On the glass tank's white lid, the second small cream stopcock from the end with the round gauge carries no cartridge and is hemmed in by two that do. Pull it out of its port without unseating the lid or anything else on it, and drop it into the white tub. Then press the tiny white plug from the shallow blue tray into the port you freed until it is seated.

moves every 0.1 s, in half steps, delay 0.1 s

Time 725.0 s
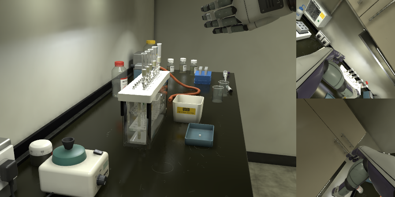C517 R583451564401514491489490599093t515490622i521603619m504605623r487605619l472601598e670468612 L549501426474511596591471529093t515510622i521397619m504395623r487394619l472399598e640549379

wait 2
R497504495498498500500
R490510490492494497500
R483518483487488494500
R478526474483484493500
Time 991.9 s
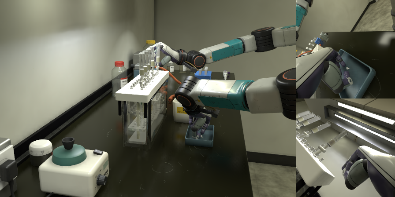C517 R504556558412544482462412473000t522545580i518550619m506537587r491531578l480532571e631537592 L550610496491599510445504417002t517467604i518437604m506464587r491469579l482468570e590546414

L502498500502522502500
L502498500500524502500
L502498500500524502500
L502498500500522502500
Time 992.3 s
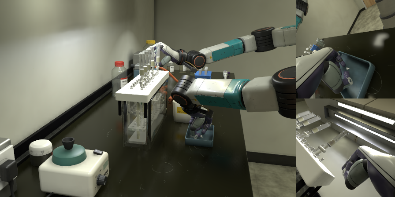C517 R504556558412544482462412473000t522545580i518550619m506537587r491531578l480532571e631537592 L550610496491599513432503427002t517467604i518437604m506464587r491469579l482468570e589547417

L502498500500520502500
L502498500500518502500
L502500500500514500500
L502500500500510500500
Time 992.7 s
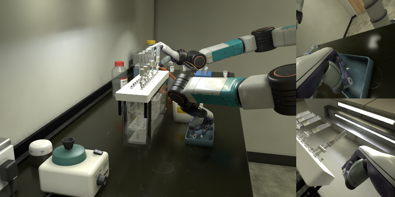C517 R504556558412544482462412473000t522545580i518550619m506537587r491531578l480532571e631537592 L550610496492599514422503438002t517467604i518437604m506464587r491469579l482468570e588547422

L502500500500506502500
L504502501
L504504501
hold
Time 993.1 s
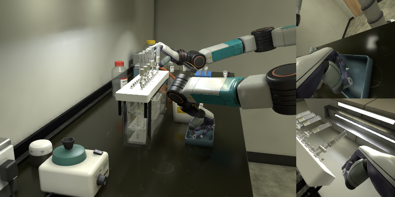C517 R504556558412544482462412473000t522545580i518550619m506537587r491531578l480532571e631537592 L551610496492599514419502441002t517467604i518437604m506464587r491469579l482468570e588547423

R500500502 L500502502
R499500504
R502498502 L500500502
hold
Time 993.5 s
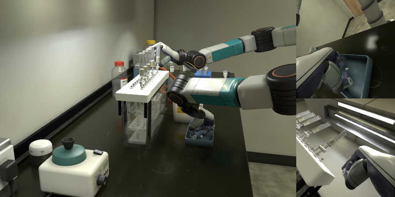C517 R504556558412544482462412473000t522545580i518550619m506537587r491531578l480532571e631537592 L551611496492599514419502441002t517467604i518437604m506464587r491469579l482468570e588547424

hold
hold
hold
L503498496
L503498494e497492493
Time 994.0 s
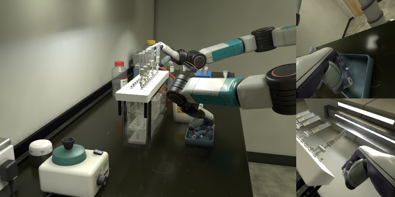C517 R504556558412544482462412473000t522545580i518550619m506537587r491531578l480532571e631537592 L551611497492599514419502441002t517467604i518437604m506464587r491469579l482468570e588547424

hold
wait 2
L500500500
hold
hold
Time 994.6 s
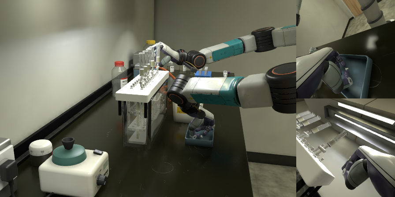C517 R504556558412544482462412473000t522545580i518550619m506537587r491531578l480532571e631537592 L551611496492599514419502441002t517467604i518437604m506464587r491469579l482468570e588546423

L500500500
hold
L502500500
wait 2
L500500500
Lt500498500i500501500
Lt500495500i500504500
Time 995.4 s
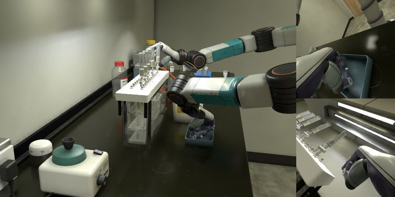C517 R504556558412544482462412473000t522545580i518550619m506537587r491531578l480532571e631537592 L551611496492599514419502441002t517467604i518437604m506464587r491469579l482468570e588546423

hold
R502498498 Li500504500
L500500500t500498500i500504499
Li501505499
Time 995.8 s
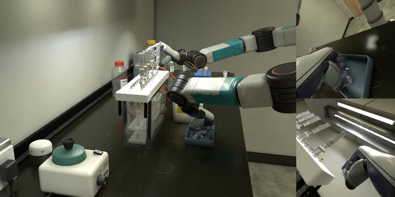C517 R505556558412544482462412473000t522545580i518550619m506537587r491531578l480532571e631537592 L551611497492599514419502441000t517463604i519441604m506464587r491469579l482468570e588546424

L500500498t501498500i501504499
Lt501500500i500501500
Lt500498498i500502498m500501498r500501498l500500499
Lt500497498i500504498m500502496r501501496l501501496
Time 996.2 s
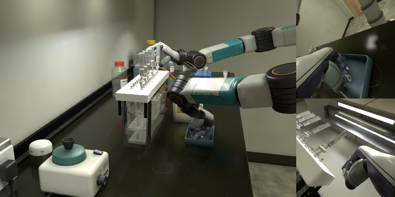C517 R504556558412544482462412473000t522545580i518550619m506537587r491531578l480532571e631537592 L551611496492599514419502441000t518461604i520445603m506464587r491469579l482468570e588546423

L502498502m500502496
Lt500497499m500502496r500501496l502501496
Li500502499m500502496r500501496l501501496
Lt500497499m500502496r500501496
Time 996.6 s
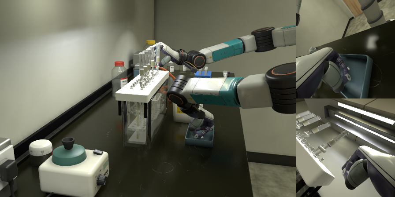C517 R504556558412544482462412473000t522545580i518550619m506537587r491531578l480532571e631537592 L551611496492599514419502441000t518459603i520448602m506466583r492470575l483469566e588546424

L500500500m500501496r500501496l501500497
Lm500501496r500501496l501500497
Li501503498m500501496r500501496
Lm500500497r500500496l500500498
Lt500498499i500501499l500499501
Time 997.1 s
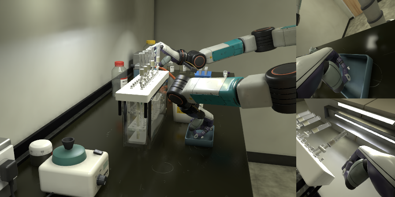C517 R504556558412544482462412473000t522545580i518550619m506537587r491531578l480532571e631537592 L551611496492599514419502441000t517459603i520448602m506468576r492471569l484470560e588546424

Lm500499500r500499499l500499502
R500498500 Lt501498499m500499502r500499500l500500504
L502496500r500499501
L502494500m500499502l500500503
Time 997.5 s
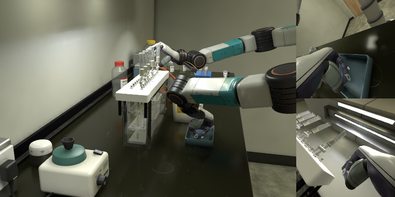C517 R504556558412544482462412473000t522545580i518550619m506537587r491531578l480532571e631537592 L551611496492599514419502441000t517459603i520447602m506467576r492470569l483469561e588546424

L500492498t500499499m500499502
L500492498
L500490500
L502488500
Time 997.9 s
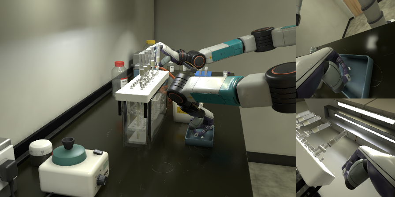C517 R504556558412544482462412473000t522545580i518550619m506537587r491531578l480532571e631537592 L551610496492599514420502441000t517459603i520447602m507466578r492470570l483469563e588546423

R500500500
R500500502
hold
hold
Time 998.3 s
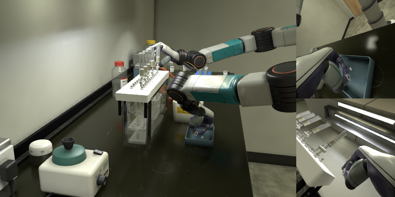C517 R504556558412544482462412473000t522545580i518550619m506537587r491531578l480532571e631537592 L551609496492599514419502441000t517459603i520447602m507466578r492470570l483469563e587545423

L500496490
L497496481t501500500i500499500m500500502r499500501l500500502
L495498475500494502500t500505502i499494502m500499503r499499503l500499506
L496502477499490504500t500508501i499490503m500499503r499498504
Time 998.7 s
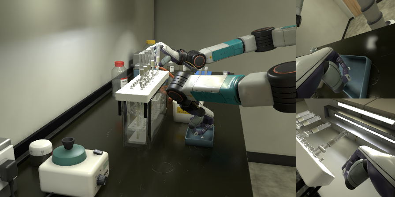C517 R504556558412544482462412473000t522545580i518550619m506537587r491531578l480532571e631537592 L550608494492599514420502440000t518460603i520447602m507466579r492470571l482469563e588545422

L496502477500492502500i499491502m500499503r500499503l500498504
R500500500 L496502479i499495501m500499503r500500502l500499502
L499502486m500499503l500499502
L501504496m500499503r500500501
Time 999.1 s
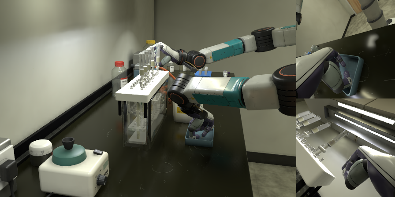C517 R504556558412544482462412473000t522545580i518550619m506537587r491531578l480532571e631537592 L549609489490599513423501437001t517467604i518437604m507465583r491468576l482468568e589545417

L500506500m500499503r500500502l500500502
L500508502r500500501
L500506502
L500504500l501500501
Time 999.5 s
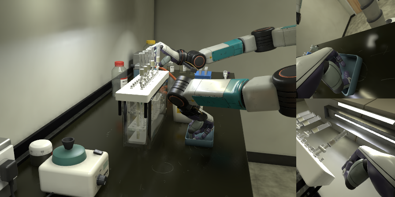C517 R504556558412544482462412473000t522545580i518550619m506537587r491531578l480532571e631537592 L549610489490599513423501437002t517467604i518437605m507464586r491468578l482468570e589546417

L500502502
L497500504
L497500504500498502500
L499500504500496502500
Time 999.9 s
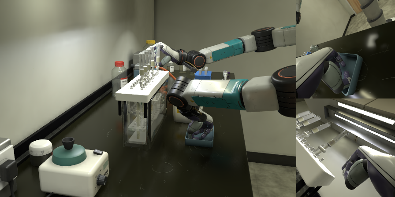C517 R504556558412544482462412473000t522545580i518550619m506537587r491531578l480532571e631537592 L548611490490599513423501437002t517467604i518437604m507464586r491468578l482468570e589546418

L502500502500494500500
L502500502500494500500i500499501
L499500504502494500500
L499500504500494500500
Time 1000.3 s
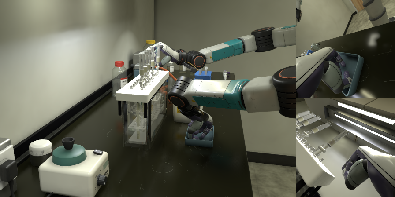C517 R504556558412544482462412473000t522545580i518550619m506537587r491531578l480532571e631537592 L548611490489599513425500433002t517467604i518437604m507464586r491468578l482468570e589546417

L500500502500494500500
L500500502500496500500
L502500502500496500500i499499501
L499500504500496500500
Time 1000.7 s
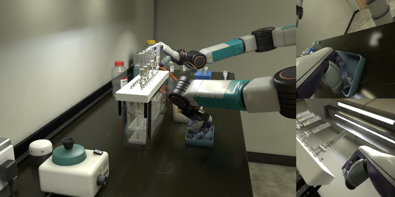C517 R504556558412544482462412473000t522545580i518550619m506537587r491531578l480532571e631537592 L548611491489599513428501431002t517467604i518437605m507464586r491468578l482468570e589547417

R498500498 L500500500500496500500
L504500499
hold
hold
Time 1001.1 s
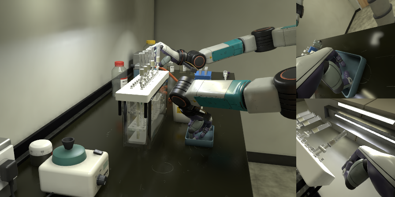C517 R504556558412544482462412473000t522545580i518550619m506537587r491531578l480532571e631537592 L548611491488599512430501429002t517467604i518437605m507464586r491468578l482468570e589547416

hold
L502496502e498490498
L502492502
L500484502
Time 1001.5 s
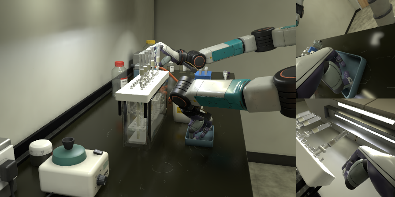C517 R504556558412544482462412473000t522545580i518550619m506537587r491531578l480532571e631537592 L548610491488599512430501429002t517467604i518437605m507464586r491468578l482468570e589546416

L502482500
L502482502i500500499
L502486502
L502490502
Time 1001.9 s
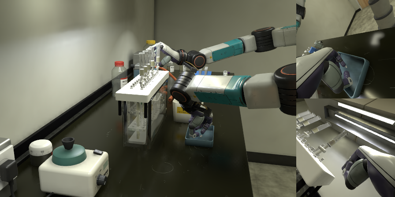C517 R504556558412544482462412473000t522545580i518550619m506537587r491531578l480532571e631537592 L548607492488599512429501429002t517467604i518437605m507464586r491468578l482468570e589544415

hold
L500498500
hold
R500498500
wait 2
L500500502
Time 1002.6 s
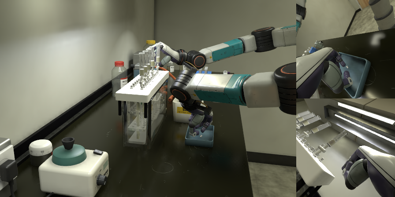C517 R504556558412544482462412473000t522545580i518550619m506537587r491531578l480532571e631537592 L548606492488599512430501429002t517467604i518437604m507464586r491468578l482468570e589544415

hold
hold
hold
L506504499500490500500
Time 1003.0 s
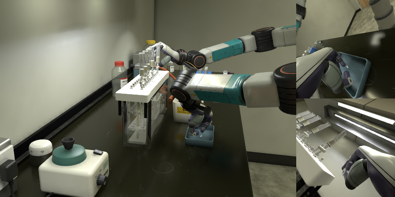C517 R504556558412544482462412473000t522545580i518550619m506537587r491531578l480532571e631537592 L548606492488599512430501429002t517467604i518437604m507464586r491468578l482468570e589544415

L511508498500480500500
L513510496500478500500
L513510496500480500500
L506512499500486500500
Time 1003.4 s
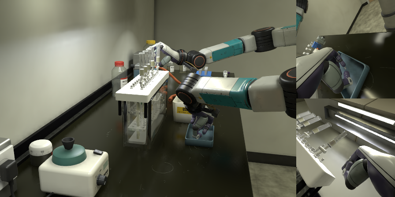C517 R504556557412543482462412473000t522545580i518550619m506537587r491531578l480532571e631537592 L551608492487599510440501420002t517467604i518437604m507464586r491468578l482468570e590545411

L502512502
R500500500 L500508502
L500504502
L500502502
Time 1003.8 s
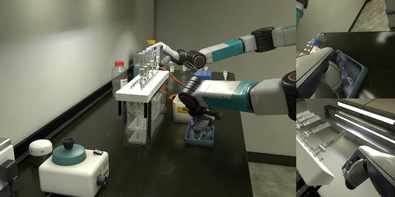C517 R504556558412544482462412473000t522545580i518550619m506537587r491531578l480532571e631537592 L551610492487599510443501418002t517467604i518437604m507464586r491468578l482468570e591546409

L498500502
L498500502500502500500
L498500502
L499500504500504502500i500500501
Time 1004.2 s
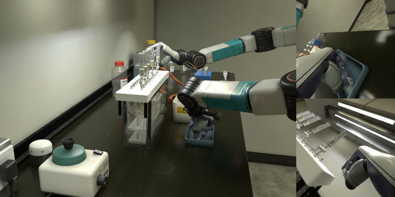C517 R504556558412544482462412473000t522545580i518550619m506537587r491531578l480532571e631537592 L550611492487599510443501418002t517467604i518437604m507464586r491468578l482468570e591546410

L499498506
L497500506500504500500
L497500504500504500500
L497500504500504500500
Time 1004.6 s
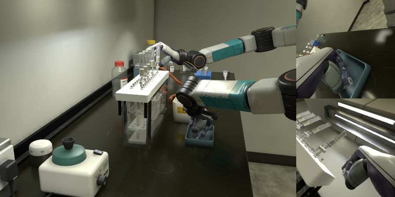C517 R504556558412544482462412473000t522545580i518550619m506537587r491531578l480532571e631537592 L549611494487599510440500420002t517467604i518437604m507464586r491468578l482468570e590547412

L497500504500504500500
L497500504500504500500
L497500504
L498500502500502500500
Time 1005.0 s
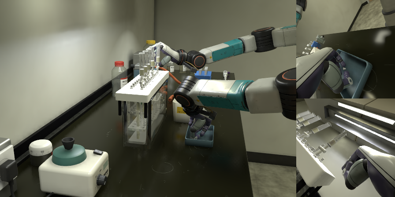C517 R504556558412544482462412473000t522545580i518550619m506537587r491531578l480532571e631537592 L549611494487599511438500422002t517467604i518437604m507464586r491468578l482468570e590547414

hold
L502500500i499499501
L504498499
L504494499
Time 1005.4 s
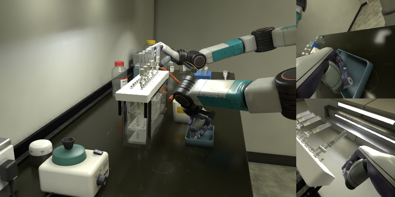C517 R504556558412544482462412473000t522545580i518550619m506537587r491531578l480532571e631537592 L549610495487599511437501422002t517467604i518437605m507464586r491468578l482468570e590547415

L502490500
L500490500
Li500500499
hold
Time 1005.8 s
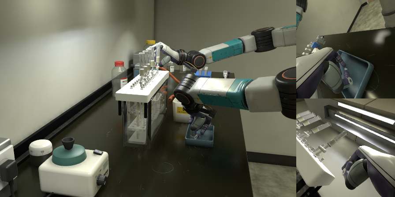C517 R504556558412544482462412473000t522545580i518550619m506537587r491531578l480532571e631537592 L549609494487599511437500422002t517467604i518436605m507464586r491468578l482468570e590546414

hold
hold
R500498500 L502500500
R498500498 L500504500
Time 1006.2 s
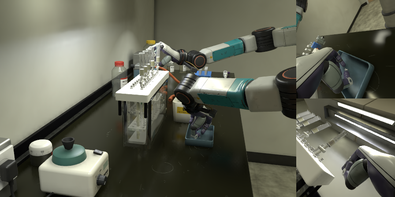C517 R504556558412544482462412473000t522545580i518550619m506537587r491531578l480532571e631537592 L549609495487599511437500422002t517467604i518437605m507464586r491468578l482468570e590546414

L500508502500502500500
L497508504500504500500
hold
L498502502
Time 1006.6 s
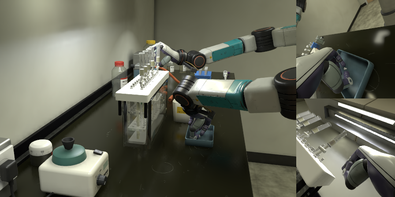C517 R504556558412544482462412473000t522545580i518550619m506537587r491531578l480532571e631537592 L549611495487599511436500423002t517467604i518437605m507464586r491468578l482468570e589547415

R502498500 L498500502
L496500501
L494500501
L496500501i500500501
